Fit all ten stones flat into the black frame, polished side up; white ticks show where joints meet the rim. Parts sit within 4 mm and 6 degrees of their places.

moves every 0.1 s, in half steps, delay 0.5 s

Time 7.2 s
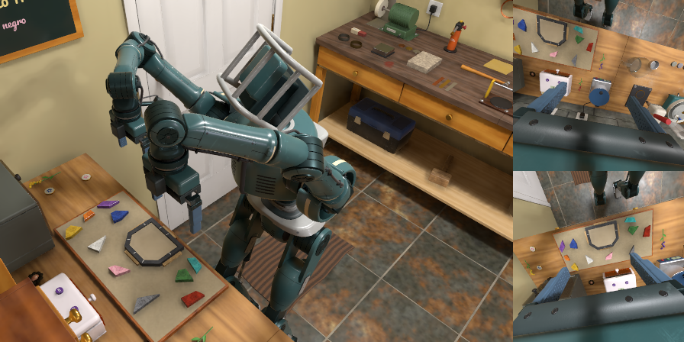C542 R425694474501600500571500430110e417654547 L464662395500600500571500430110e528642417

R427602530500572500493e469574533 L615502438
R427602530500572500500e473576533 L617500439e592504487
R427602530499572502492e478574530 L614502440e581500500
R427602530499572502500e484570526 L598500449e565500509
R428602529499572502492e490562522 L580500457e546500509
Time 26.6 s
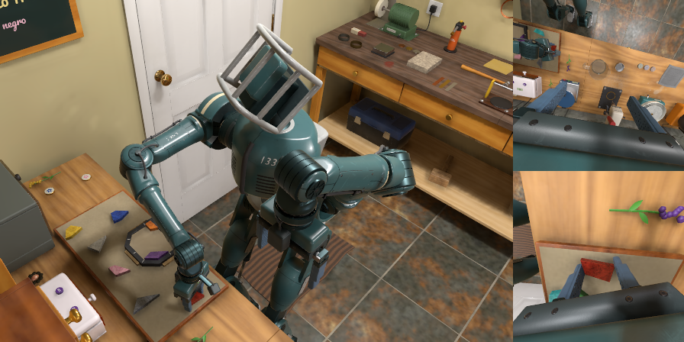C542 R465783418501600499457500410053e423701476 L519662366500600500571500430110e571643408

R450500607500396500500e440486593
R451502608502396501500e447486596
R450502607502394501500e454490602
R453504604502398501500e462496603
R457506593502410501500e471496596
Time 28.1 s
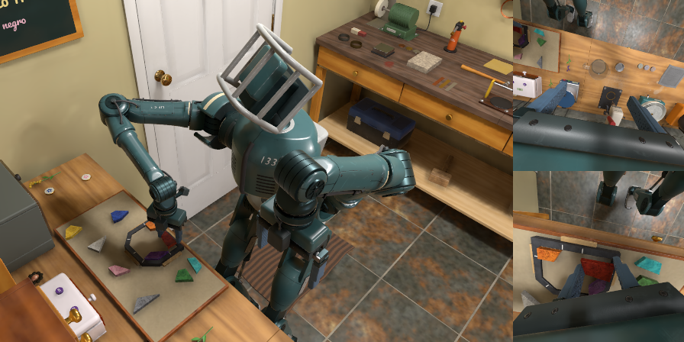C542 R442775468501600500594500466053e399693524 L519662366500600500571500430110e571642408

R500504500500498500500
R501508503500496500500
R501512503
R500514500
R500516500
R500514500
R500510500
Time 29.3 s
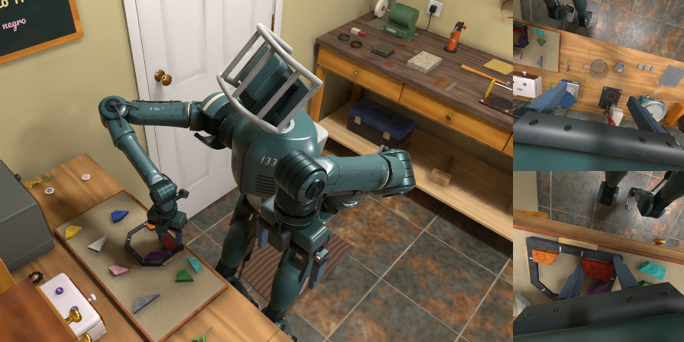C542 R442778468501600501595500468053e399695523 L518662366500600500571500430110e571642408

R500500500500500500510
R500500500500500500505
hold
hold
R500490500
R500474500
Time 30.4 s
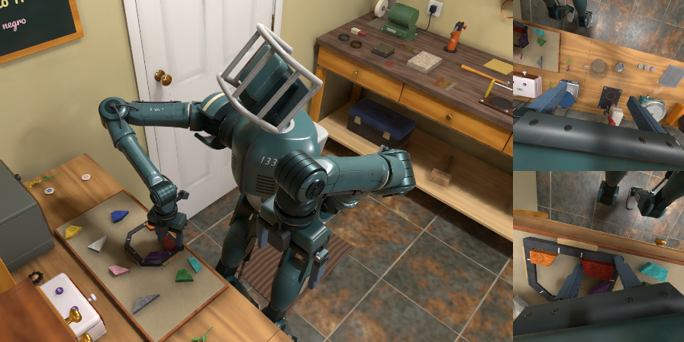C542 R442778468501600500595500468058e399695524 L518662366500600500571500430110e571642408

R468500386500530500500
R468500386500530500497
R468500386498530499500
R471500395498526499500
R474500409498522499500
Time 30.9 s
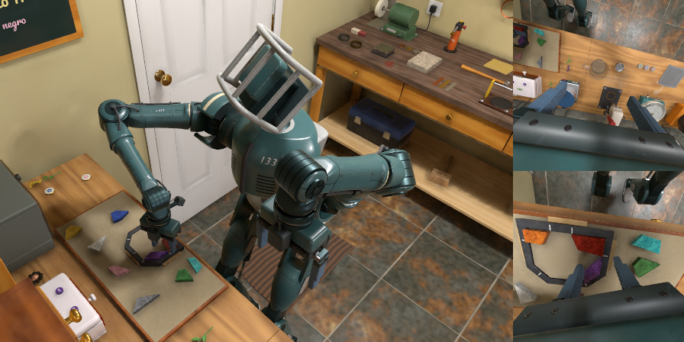C542 R437774452501600501589500455054e402693511 L519662366500600500571500430110e571643408

R479500430499518502500
R486500457499512502500
R492500476
R497500490498502499500
hold
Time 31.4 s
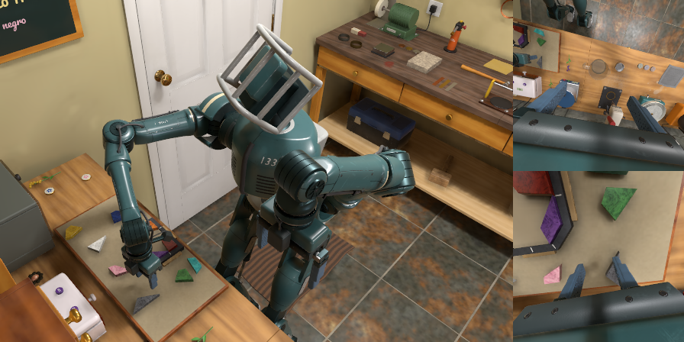C542 R430774426501600501576499435051e409697494 L519662366500600500571500430110e571643408

hold
hold
hold
R497522501499500502495
R497542501
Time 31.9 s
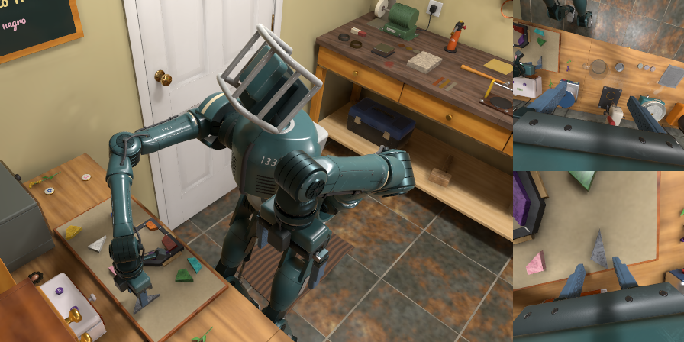C542 R427774415501600500570499428051e414700486 L519662366500600500571500430110e571643408

R500544500502500501495
R501528498
R500516500
R500508500
hold
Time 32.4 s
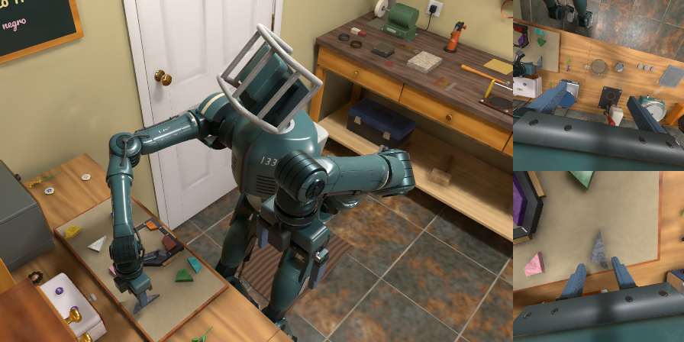C542 R426777415500600500570499428046e414701487 L519662366500600500571500430110e571643408

hold
R500500500500500500495
hold
R500500500500500500495
hold
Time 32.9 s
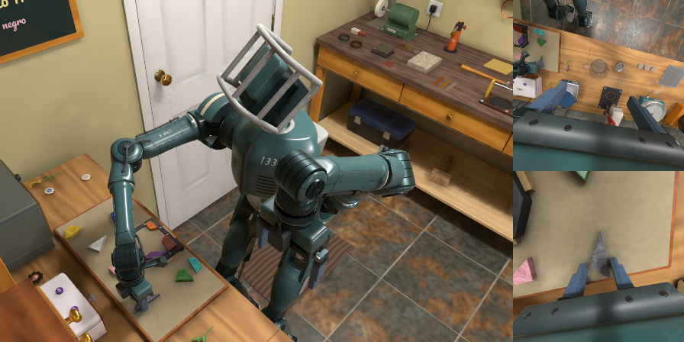C542 R426783415500600500570500428042e415705485 L519662366500600500571500430110e571643408

R500500500500500500495
hold
hold
hold
R501478503500500500495
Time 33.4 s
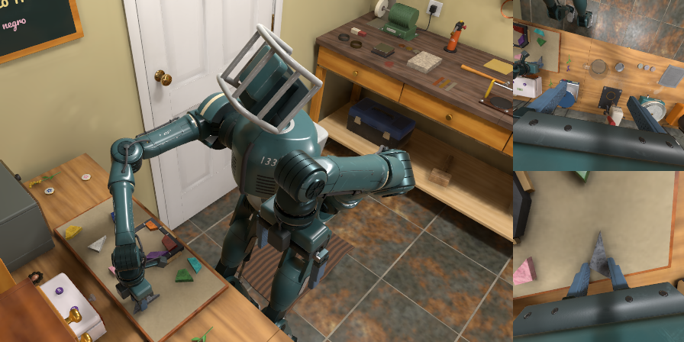C542 R426783415500600500570500428033e415705485 L519662366500600500571500430110e571643408

R499460508500504500500
R497450526498524499500e481458529
R497460548500550500500
R496474569500574500500
R495490583501592498500
R494500592501600498500
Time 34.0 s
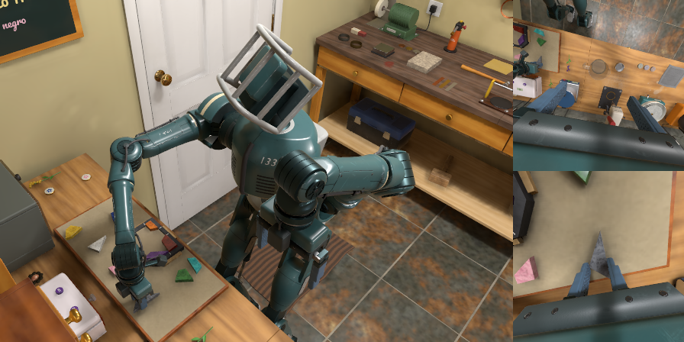C542 R427780415500600500570500428031e414704486 L518662366500600500571500430110e571643408

R494502592500602500500
R494500590500602500500
R494500592500602500500e480478578
R494500590501600498500
R494500590501602498500
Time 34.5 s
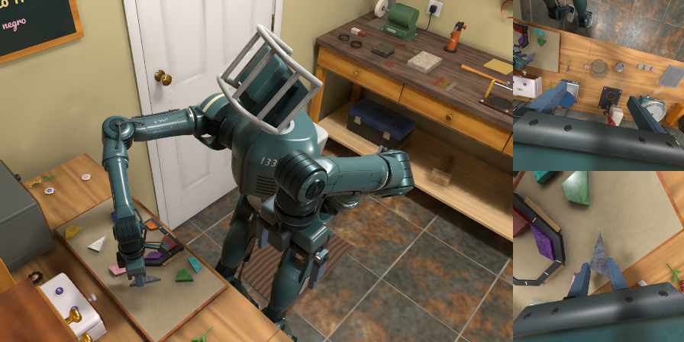C542 R425773433500600500510500401031e405694502 L518662366500600500571500430110e570643408

R494502590500602500500
R494504590500600500500
R497506578500588500500e498500574
R495506564500572500500
R497502544500550500500
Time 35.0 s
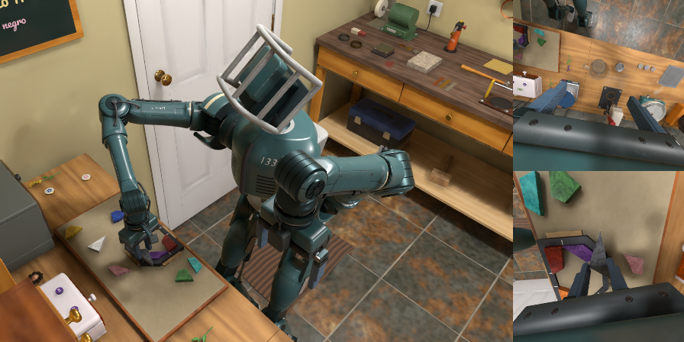C542 R424773455500600499435500424031e401690518 L519662366500600500571500430110e570643408

R498502527501532498500
R500500513
R499500504502504501500
hold
hold
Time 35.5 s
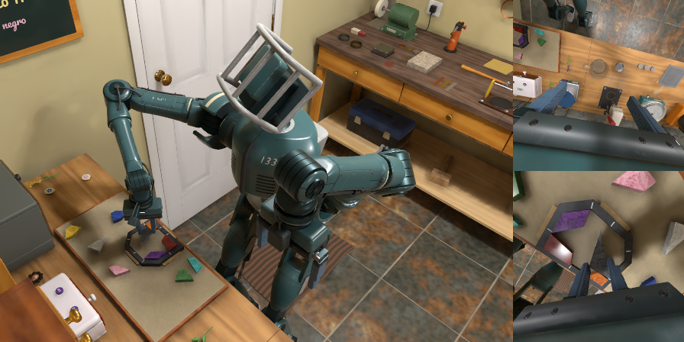C542 R423774474500600499400499491031e399690539 L519662366500600500571500430110e571642408

hold
hold
hold
R499504497
R500510496
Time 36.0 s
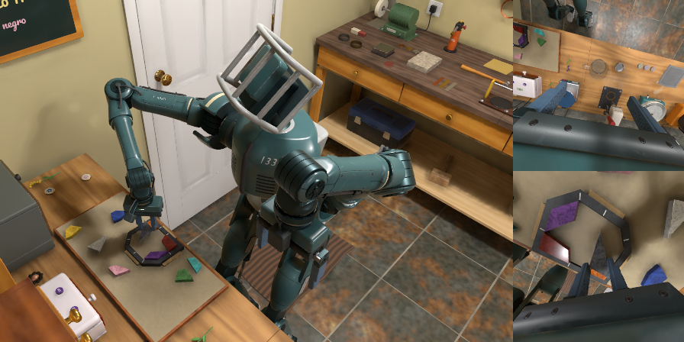C542 R422774477500600500400500500031e399691543 L519662366500600500571500430110e571642408

R500516496
R501516498
R501514503
R501512503
R501512503
R501508503
R501504503
R500502500
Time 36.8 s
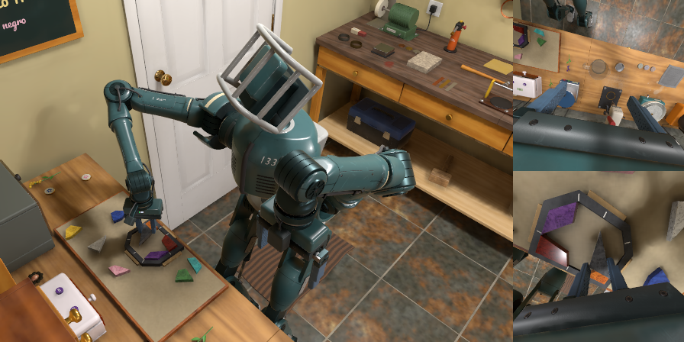C542 R422777476500600500400500500031e399692541 L518662366500600500571500430110e571642408

hold
hold
hold
R500500500500500500510
R500500500500500500505
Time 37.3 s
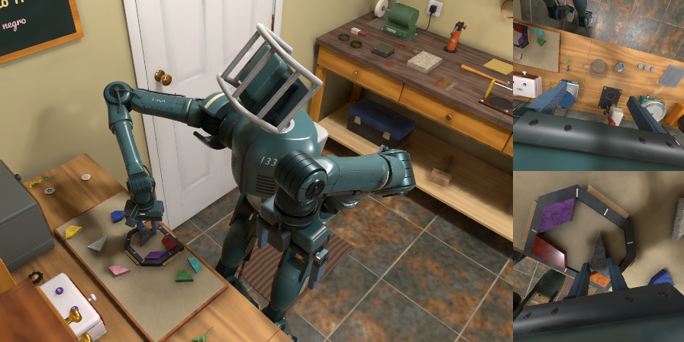C542 R423780477500600500400500500031e399693541 L518662366500600500571500430110e571642408

hold
hold
R500490500
R500474500
R483468505500514500509
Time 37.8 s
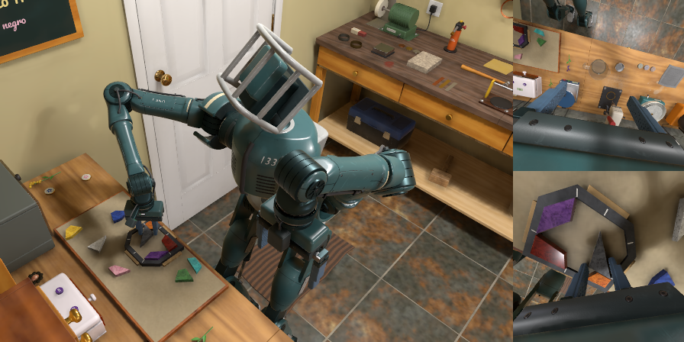C542 R422780477500600500400500500038e399693541 L519662366500600500571500430110e571642408

R453478510500538500500
R417490516500568500515
R388496520498592499500
R373500525498604499509
R369500526500608500500
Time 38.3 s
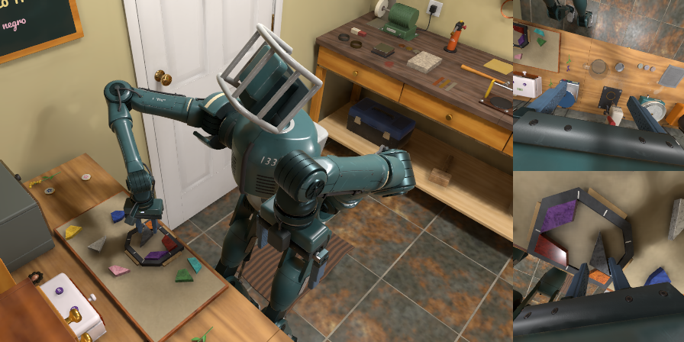C542 R422776477500600500400500501036e399692542 L519662366500600500571500430110e571642408

R369500526500608500509e502502507
R369500526500608500500
R380500524500598500500
R397500519500586500500
R422500514502564501500
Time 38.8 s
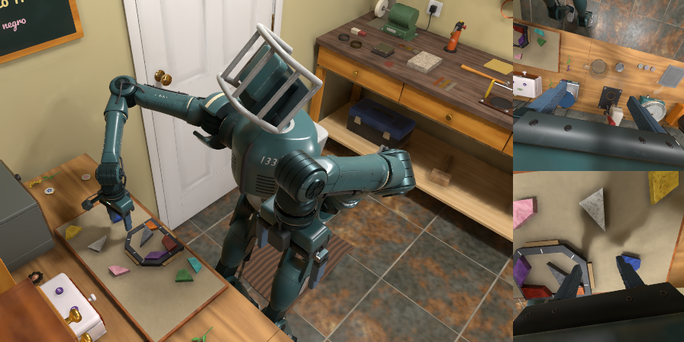C542 R397774482500600499425500566063e401694552 L519662366500600500571500430110e571642408

R448500508501542503500
R473500505499522502500
R489500502
R498500499500502500500
R501500498
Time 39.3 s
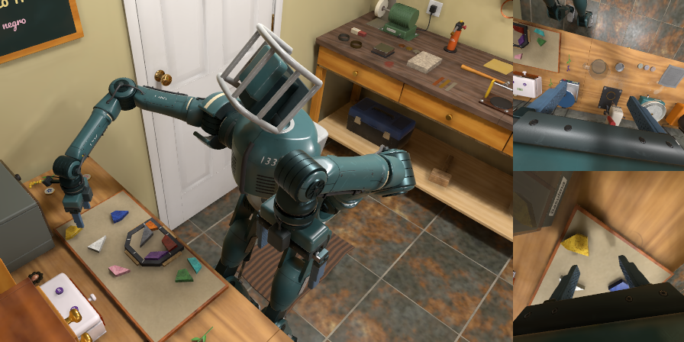C542 R365774488500600500507500600071e400696550 L518662366500600500571500430110e571642408

hold
hold
R500518500
R500534500
R500536500
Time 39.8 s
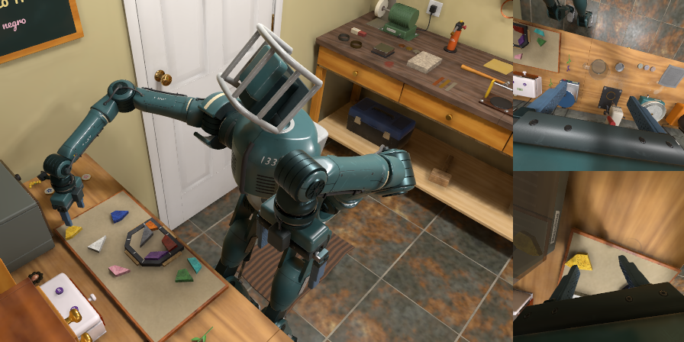C542 R361774488500600500518500598071e400696549 L519662366500600500571500430110e571642408

R498524499
R500514500
R502508501
R508504507
R517504517
R526504529
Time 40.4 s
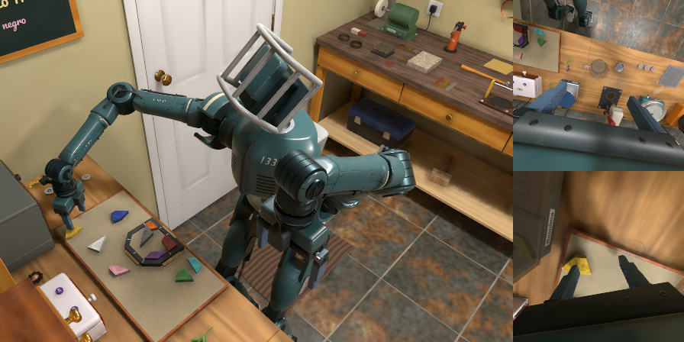C542 R361780488500600500518500598071e399698548 L518662366500600500571500430110e571642408

R531504533
R529502532
R526502527
R518502520
R510502512
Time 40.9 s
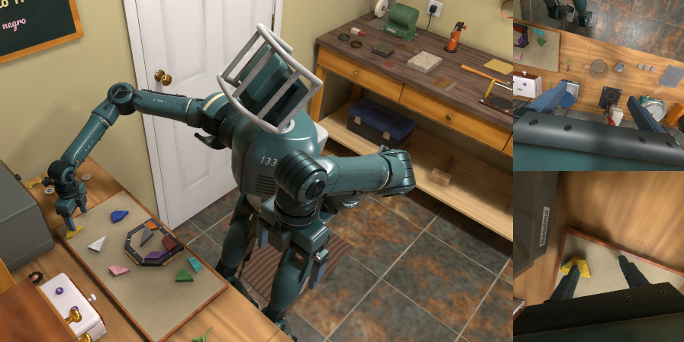C542 R363781489500600500518500598071e400699549 L519662366500600500571500430110e571642408

R505492508
R501480498
R492470463
R487468431
R488476436
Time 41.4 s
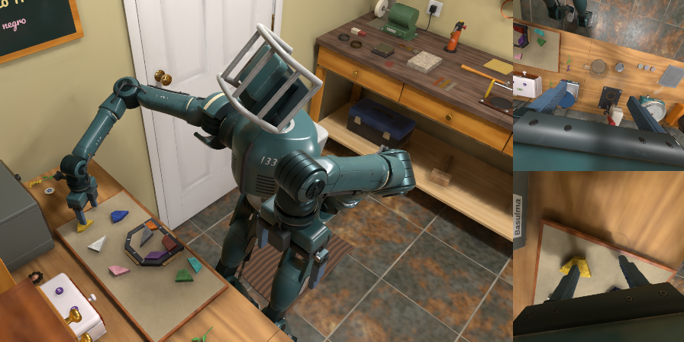C542 R370781496500600500517500598071e402699559 L519662366500600500571500430110e571642408

R493486461
R496494488
hold
R500500500
hold
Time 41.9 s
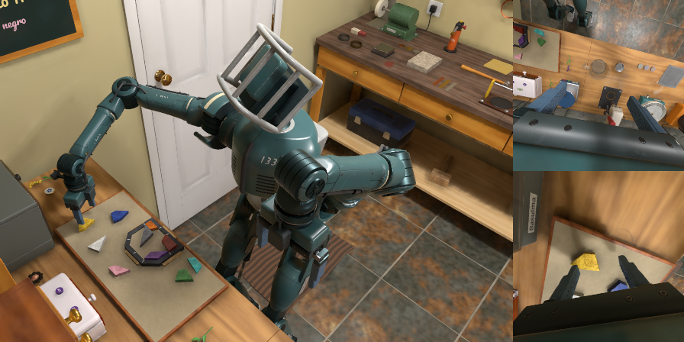C542 R369776490500600500518500598071e401697554 L519662366500600500571500430110e571642408

hold
hold
hold
R498522499500498500495
R496540499
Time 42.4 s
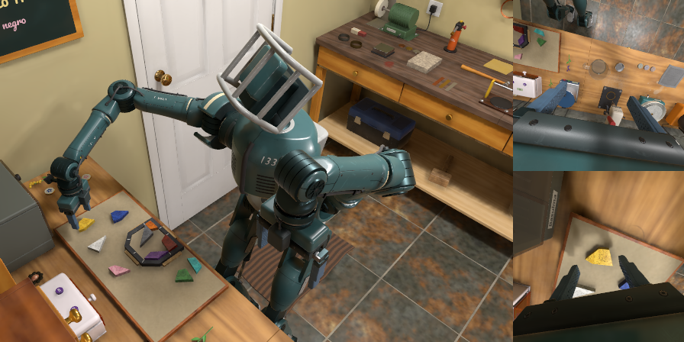C542 R368774485500600500518500598071e400697549 L518662366500600500571500430110e571642408

R497544501
R498528499500500500495
R500516500
hold
hold
R500500500
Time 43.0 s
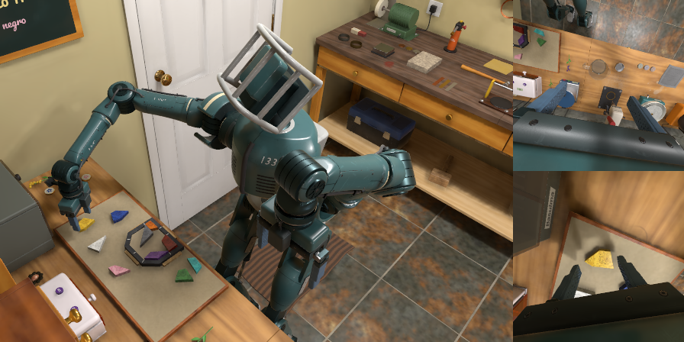C542 R367778485500600500517500599066e399698548 L519662366500600500571500430110e571642408

R500500500500500500495
hold
R500500500500500500495
hold
R500500500500500500495
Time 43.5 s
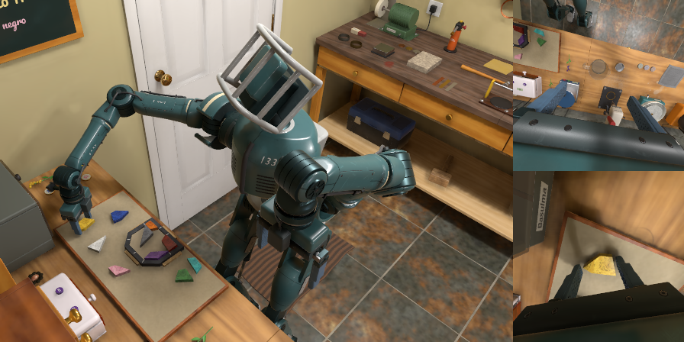C542 R367783485500600501517499599061e399700547 L519662366500600500571500430110e571642408

hold
hold
hold
R503480499
R510460497500498500500
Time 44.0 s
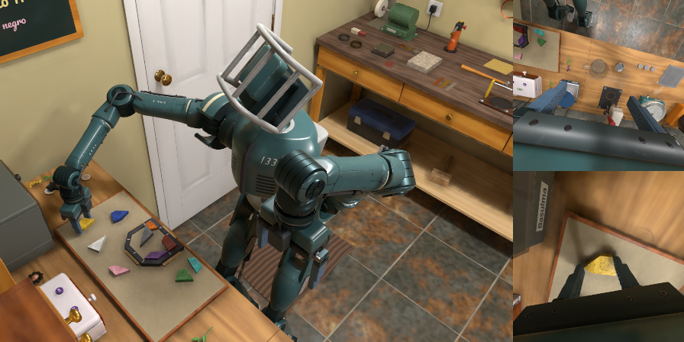C542 R367783485500600501517500599053e399700547 L519662366500600500571500430110e571642408

R528452487499492502500
R551460478500484500500
R576476467500476500500
R592490459500470500500
R600498456500468500500
R600500456500468500500e495490466
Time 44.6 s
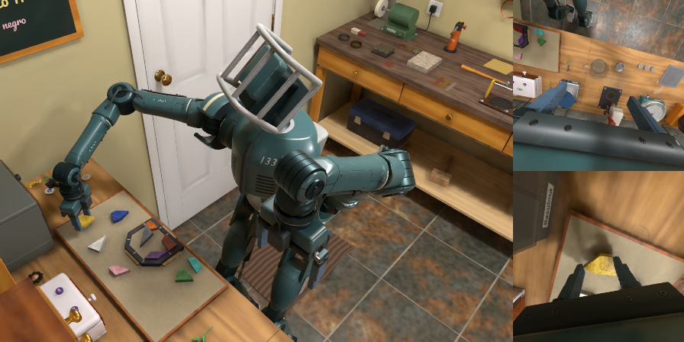C542 R368777485500600500516500599053e399698548 L518662366500600500571500430110e571642408

R602502455501466498500e495486456
R600504456500468500500
R587506462500472500500
R571506471500478500500
R548502479501484498500
